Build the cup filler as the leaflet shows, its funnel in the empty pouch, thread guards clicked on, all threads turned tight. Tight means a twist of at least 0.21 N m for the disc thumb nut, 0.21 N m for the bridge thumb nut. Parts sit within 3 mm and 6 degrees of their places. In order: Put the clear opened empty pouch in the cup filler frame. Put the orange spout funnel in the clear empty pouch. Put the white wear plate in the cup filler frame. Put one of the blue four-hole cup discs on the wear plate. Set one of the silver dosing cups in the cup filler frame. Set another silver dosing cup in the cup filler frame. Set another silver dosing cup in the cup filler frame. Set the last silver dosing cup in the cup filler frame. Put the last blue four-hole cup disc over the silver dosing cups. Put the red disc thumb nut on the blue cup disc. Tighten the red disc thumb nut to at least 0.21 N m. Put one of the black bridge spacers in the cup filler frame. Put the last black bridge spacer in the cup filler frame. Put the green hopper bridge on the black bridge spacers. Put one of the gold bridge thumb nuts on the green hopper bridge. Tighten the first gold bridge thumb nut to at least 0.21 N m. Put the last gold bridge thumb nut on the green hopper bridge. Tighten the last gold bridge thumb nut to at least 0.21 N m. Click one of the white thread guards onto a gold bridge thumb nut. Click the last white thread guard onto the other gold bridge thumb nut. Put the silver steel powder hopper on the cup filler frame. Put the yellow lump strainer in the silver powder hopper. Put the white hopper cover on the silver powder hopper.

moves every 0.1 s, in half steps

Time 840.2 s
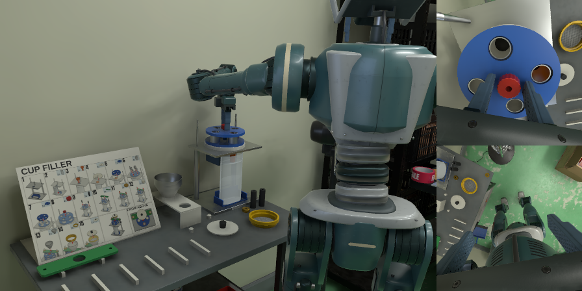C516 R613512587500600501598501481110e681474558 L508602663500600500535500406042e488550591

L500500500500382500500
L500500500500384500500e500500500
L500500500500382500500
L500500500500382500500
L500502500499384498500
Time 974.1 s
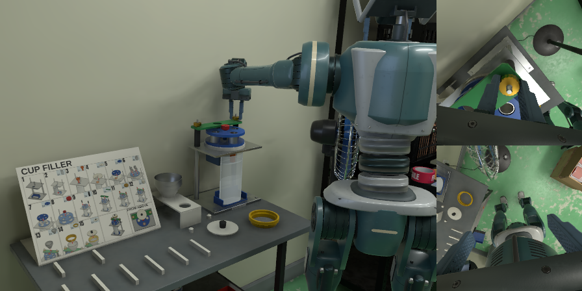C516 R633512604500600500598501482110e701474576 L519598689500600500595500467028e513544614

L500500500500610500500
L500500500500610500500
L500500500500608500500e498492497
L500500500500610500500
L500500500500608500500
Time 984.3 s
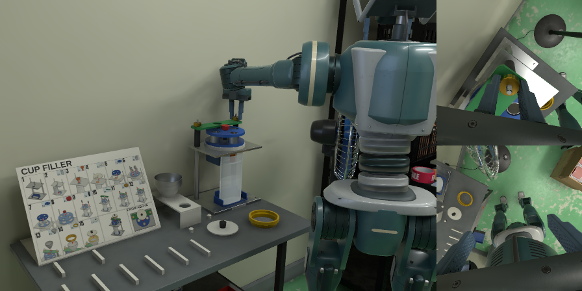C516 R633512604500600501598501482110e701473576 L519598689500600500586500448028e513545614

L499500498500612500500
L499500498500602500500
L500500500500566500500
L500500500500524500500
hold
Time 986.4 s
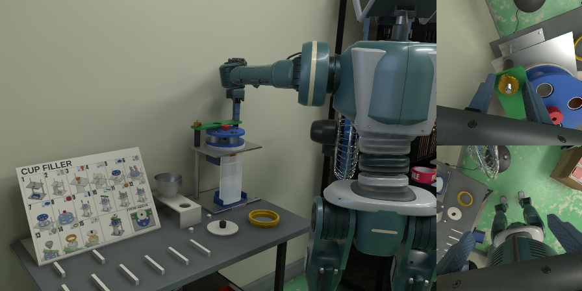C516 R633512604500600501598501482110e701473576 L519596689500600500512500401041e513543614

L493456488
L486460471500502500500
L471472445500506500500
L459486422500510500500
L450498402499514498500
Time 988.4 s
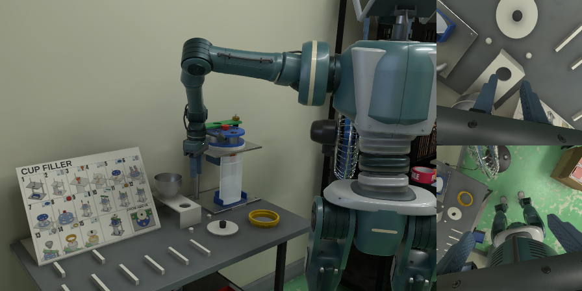C516 R633512604500600501598501482110e701473576 L482633603499600500464500407034e486525550

L489604451500510500500
L491606455500508500500
L493600463500506500500
L495588471500504500500
L497566479
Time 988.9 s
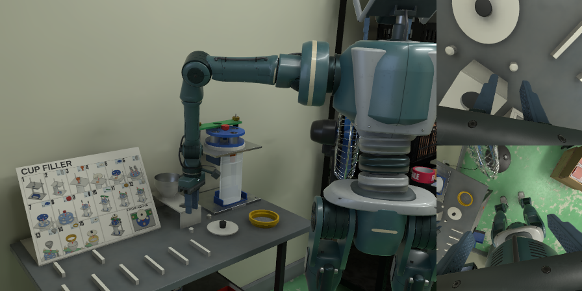C516 R633512604500600501598501482110e701473576 L479661592499600500457500410034e486535566

L499544487501502502500
L499520494
L499506498
hold
hold
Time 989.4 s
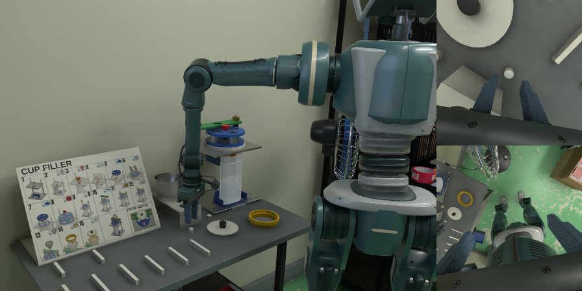C516 R633512604500600501598501482110e701473576 L479667590499600501456500410034e487539571

L500514500
L501528502
L501536502
L500536500e509532516
L500530500e506530506
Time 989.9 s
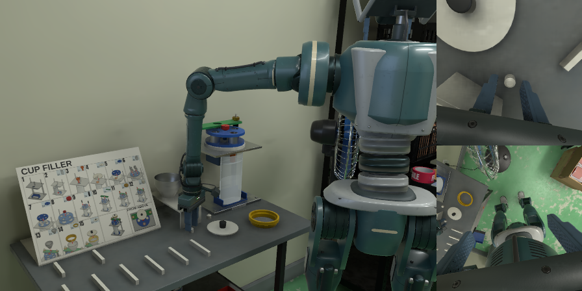C516 R633512604500600500598501482110e701473576 L480675590499600501456500410034e489546576

L499522498
L501512502
hold
hold
L500500500500500500466
hold
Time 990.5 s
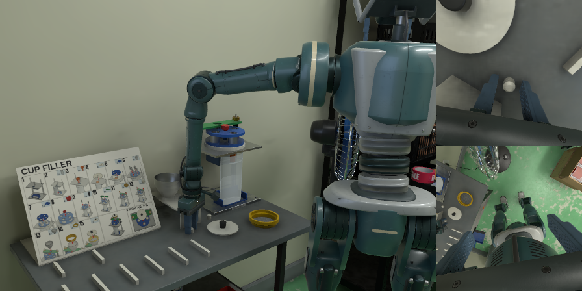C516 R633512604500600501598501482110e701474576 L479677590499600501456500410029e489549576

hold
hold
hold
hold
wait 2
L500482500
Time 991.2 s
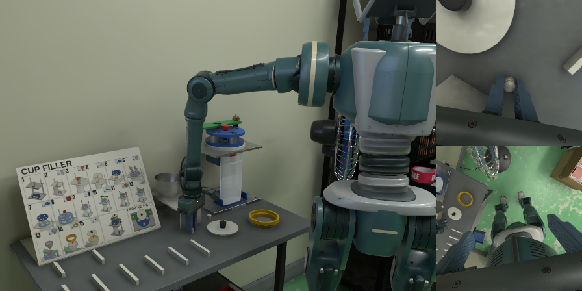C516 R633512604500600501598501482110e701474576 L480677590499600501456500410016e489549576

L500460500500498500500
L498438501500494500500
L497422502499490498500
L494400506499484498500
L496382509500482500500
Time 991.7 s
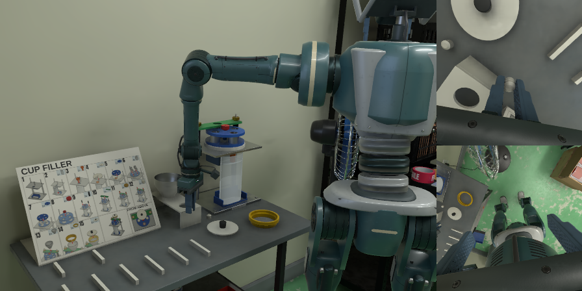C516 R633512604500600500598500482110e701474576 L478655591499600500465500406016e486533565

L496376514500482500500
L496376521500480500500
L499378531499480498500e512448431
L501382538499482498500
L506388552501482497500
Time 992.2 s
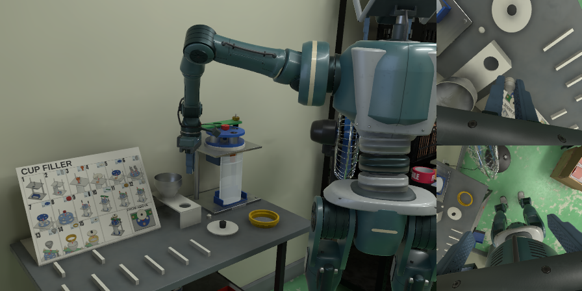C516 R633512604500600501598500482110e701473576 L478622599499600500482500402016e488516546

L512392562499482498500
L520402576499482498500
L527414588500484500500
L534430598500486500500
L541444605501486497500
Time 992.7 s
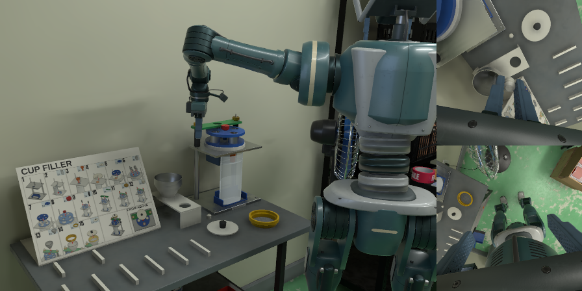C516 R633512604500600501598501482110e701473576 L485598621499600500498500400016e488516549

L547456611501486497500
L549468612500486500500
L552476613500488500500
L556482615502488499500
L558488614502490499500
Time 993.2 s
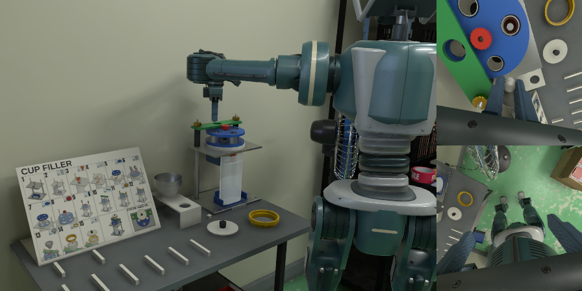C516 R633512604500600501598501482110e701473576 L499590652501600500510500401016e488534574

L558492614501492502500e546566619
L559494613501492502500
L559494609501492502500
L559498600
L553498590501496502500
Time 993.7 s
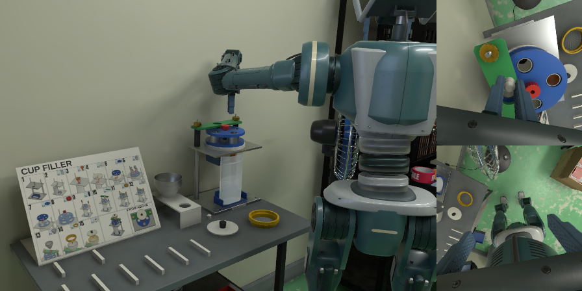C516 R633512604500600501598501482110e701473576 L515589680501600499517499401016e505547605

L538498568
L523498545
L510500522
L502502508502500499500
hold
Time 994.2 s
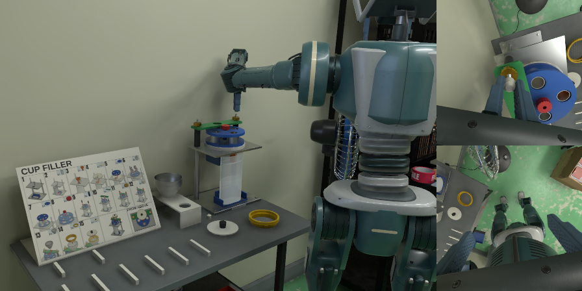C516 R633512604500600501598501482110e701473576 L520589689500600499518499402016e515546615

L500500500
hold
hold
L498510501
L498520501
L500524500
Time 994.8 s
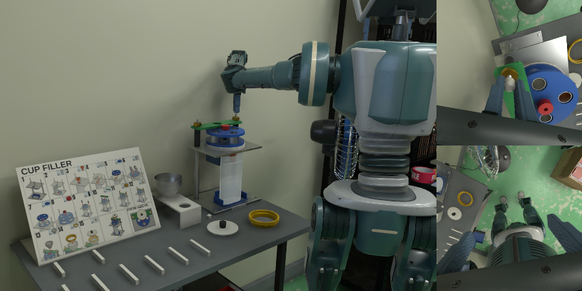C516 R633512604500600501598501482110e701474576 L519591689500600500518499402016e515547615

L500520500
L500518500
hold
hold
L500508500
L500514500
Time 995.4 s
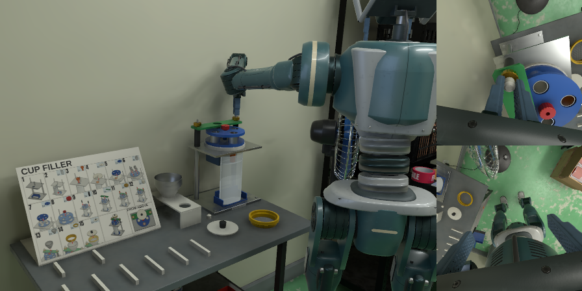C516 R633512603500600501598501482110e701473576 L519593689500600500518500402016e515548615

L500520500
L500524500
L500526500498500501500
hold
hold
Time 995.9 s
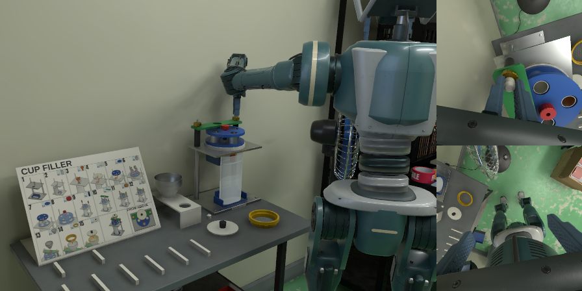C516 R633512603499600501598501482110e701473576 L519593689500600501518501402016e515548615

L500518500
L500512500
L500504500
L501500502
L501498502
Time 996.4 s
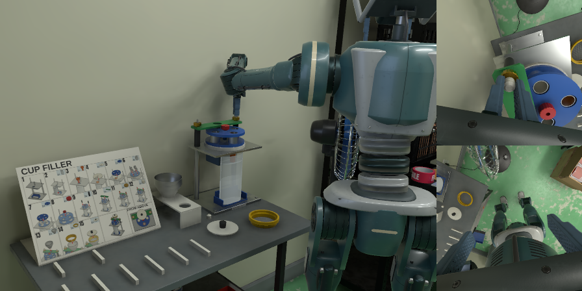C516 R633512604500600501598501482110e701474576 L519593689500600500518500402016e515548615

hold
hold
L500498500500500500513
hold
hold
L500500500
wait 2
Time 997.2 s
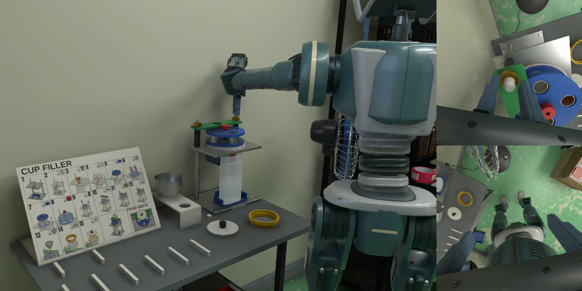C516 R633512604500600501598501482110e701473576 L519593689500600500518500402029e515548615

L499480498
L498458492500500500505
L491444468
L484444438
L471460411e427484427
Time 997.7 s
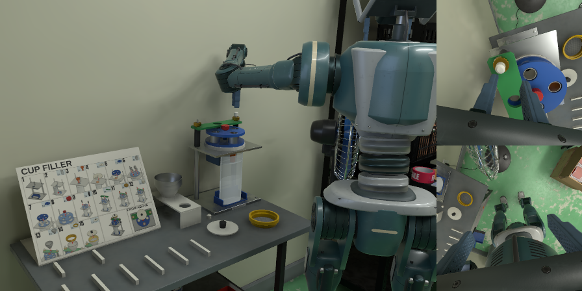C516 R633512604499600500598501482110e701474576 L518582682500600500518500402034e508545610

L461482394
L451500385499498498500
L447512385
L443524390
L441536395498500497500
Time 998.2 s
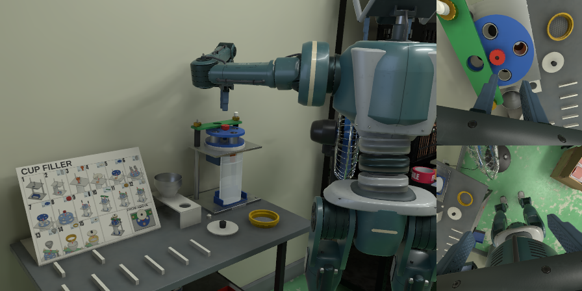C516 R633512604500600500598501482110e701473576 L504582653500600501519501402034e489537580

L441548400498498497500
L445558407500496496500
L447570415
L452580424501496497500e503464448
L459594431500496496500e502484467
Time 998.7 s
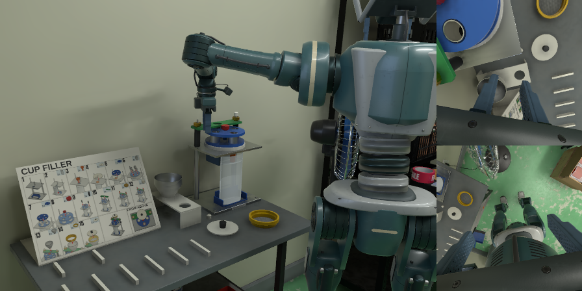C516 R633512604499600500598501482110e701473576 L489599628502600501521501402034e486521556

L469600444502496495500
L478610453500494496500
L489616465502492495500
L502620478502494495500
L511620487502494495500
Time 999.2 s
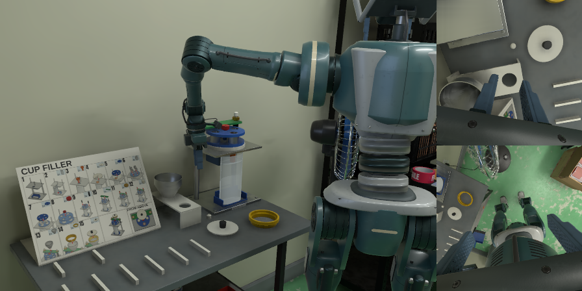C516 R633512604499600501598501482110e701473576 L484630617507600502527500404034e486525560

L522618494502492495500
L529618502503492496500
L533608506503494496500
L533594509503496496500
L525568509
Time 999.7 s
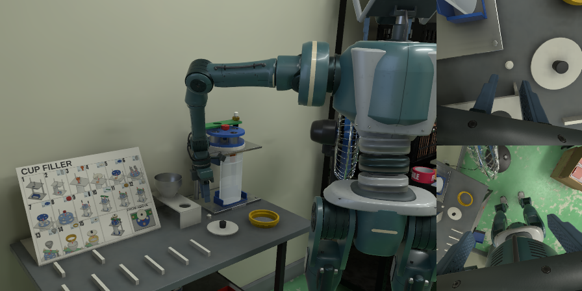C516 R633512604500600501598501482110e701473576 L492661617512599505532501405034e488542575

L518544508
L509520504500498500500
L503506501
L500500500500500500500
L500500500
hold
L500502500
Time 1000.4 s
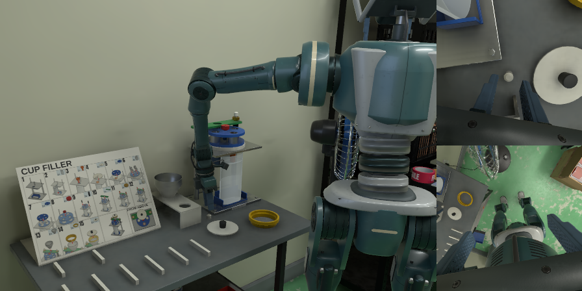C516 R633512604500600501598501482110e701473576 L494667618512599505533501406034e490547578

L500514500
L500526500
L500534500
L500536500
L500532500
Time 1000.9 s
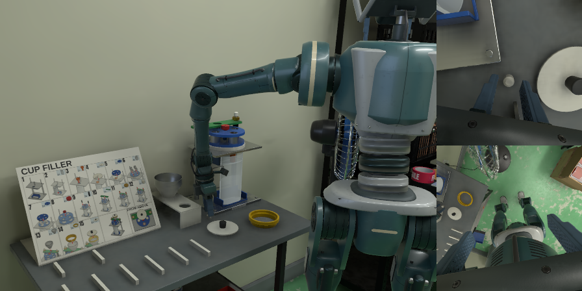C516 R633512604500600501598501482110e701473576 L494674618512599505533501405034e492553580

L498522501
L499512498
hold
L500500500
L500498500500500500466
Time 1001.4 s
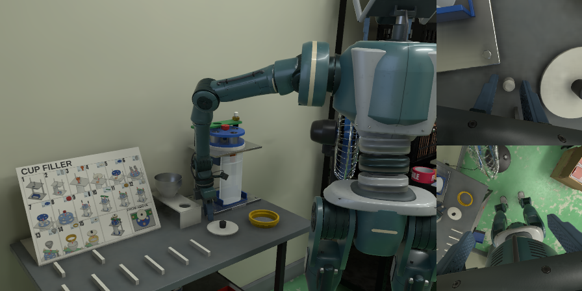C516 R633512604500600501598501482110e701473576 L494677618512599505533501405034e493556581

hold
hold
hold
hold
hold
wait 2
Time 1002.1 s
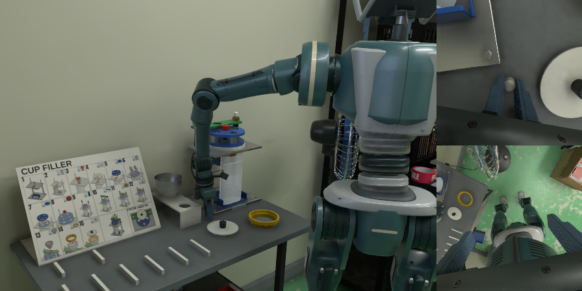C516 R633512604500600501598501482110e701473576 L494676618512599505533501406016e493556581

L498482501
L497462502
L489442501
L483428503
L473410506
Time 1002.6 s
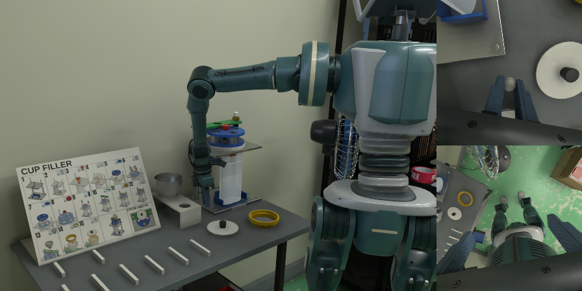C516 R633512604500600501598501482110e701473576 L491662619512599505533501406016e489546577

L467394507500498500500
L465386508500496500500
L465384508499496498500
L465384508499496498500e494452444
L466386510e497462446
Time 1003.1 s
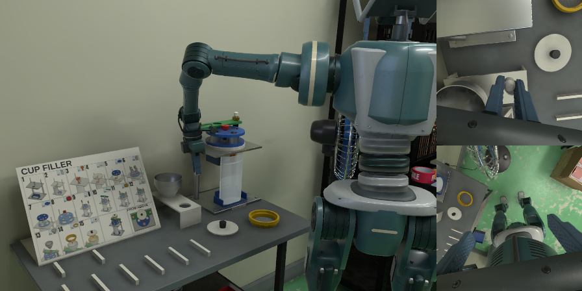C516 R633512604500600500598501482110e701473576 L482630621512599506536501407016e486528563

L470384512500496500500e501464456
L471384514500496500500
L474384519500496500500
L479384523499496498500
L486390536499496498500
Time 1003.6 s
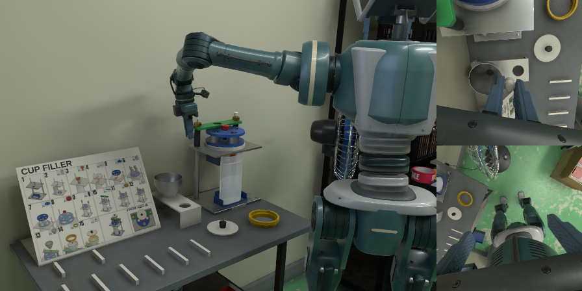C516 R633512604500600501598501482110e701473576 L475598626512599506539501408016e486520553

L494400551500496500500
L511430576500496500500
L523462597
L525494605500498500500
L523512597500498500500
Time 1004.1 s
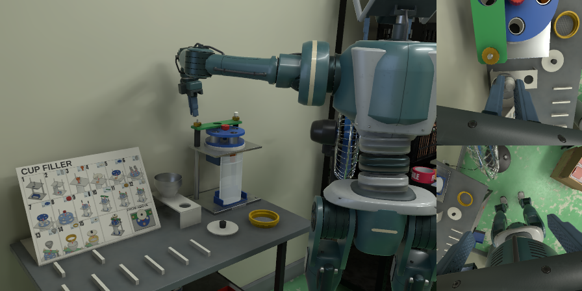C516 R633512604500600501598501482110e701473576 L479586648513599506542500409016e486530569

L516516574
L509510545
L504506523
L502502508
hold
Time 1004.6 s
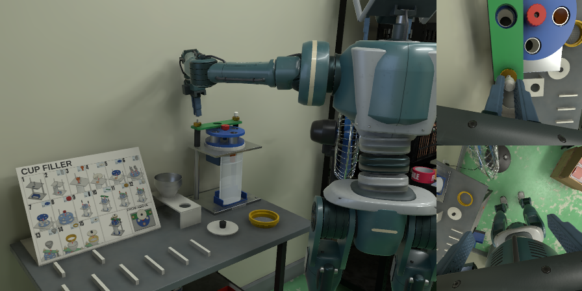C516 R633512604500600501598501482110e701473576 L481588657513599506542500409016e489538580

L500500500
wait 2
Re496510497 L500510500e500512500
L500520500
L498522501
L498520501
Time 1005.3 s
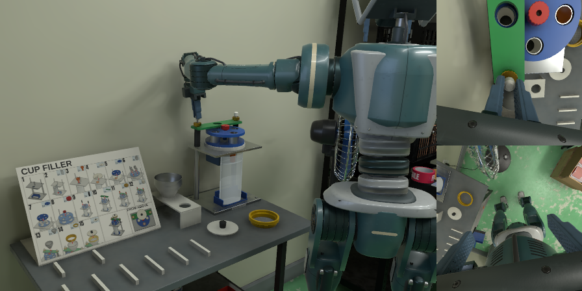C516 R633512604499600500598501482110e701475576 L481591657513599506542500409016e489540580

L500514500
hold
hold
L500504500500500500512
hold
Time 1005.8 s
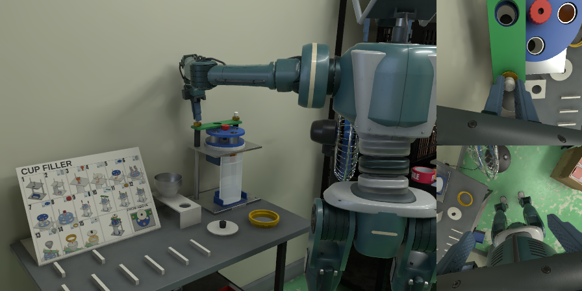C516 R633512604500600501598501482110e701474576 L481593657513599506542500409021e489540580

hold
hold
hold
hold
L500498500497500506500
L500498500493500513500
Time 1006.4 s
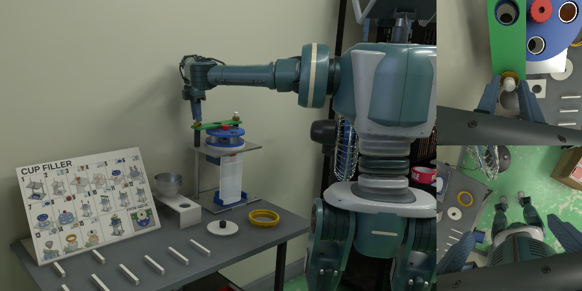C516 R633512604500600501598501482110e701474576 L481593657511599505542500409028e490540580

L500500500493500516500
L500502500493500516500
L500502500495500512500
hold
hold
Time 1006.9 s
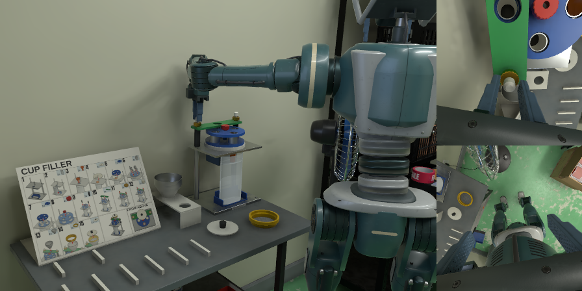C516 R633512604500600501598501482110e701474576 L481593657500600500542500409028e490541582

L500500500500500500472
hold
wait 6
L500502500
hold
L500504500
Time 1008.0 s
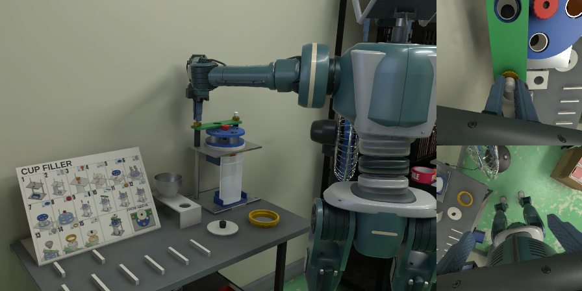C516 R633512604500600501598501482110e701474576 L481593657500600501542501409016e490541582

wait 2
L500508500
L500514500499500498500
L500520500
L500524500
hold
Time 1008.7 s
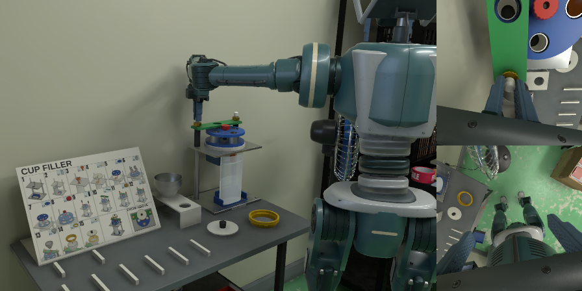C516 R634512603499600501598501482110e701474576 L481593657500600501543501410016e490541582

hold
L500524500
hold
L500522500
L500516500
L500510500
L500504500
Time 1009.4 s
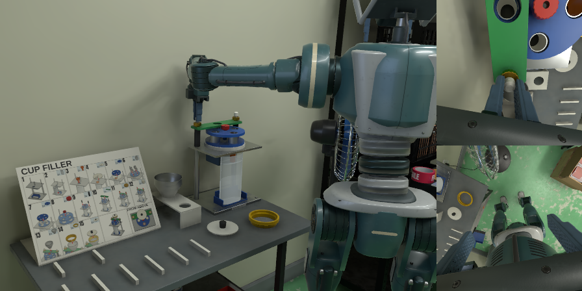C516 R633512603499600501598501482110e701475576 L481593657500600501542500409016e490541582

L500498500
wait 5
L500496500
hold
hold
L500494500500500500513
